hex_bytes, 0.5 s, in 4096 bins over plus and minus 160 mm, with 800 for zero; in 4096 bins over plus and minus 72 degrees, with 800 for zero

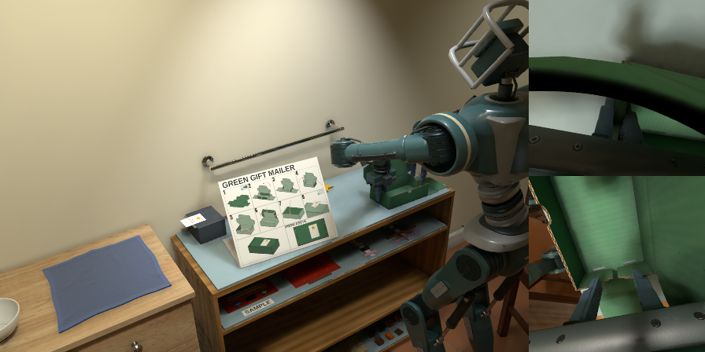R 570 931 1715, -1 100 2, -48 -3 88, 45. L 398 964 1617, 2 100 3, 88 -3 47, 10. Base. Camera 1765, -3 46 89, 100 7 0

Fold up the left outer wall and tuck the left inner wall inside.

8008008008008008009368027FD8DE824809804F07800800800
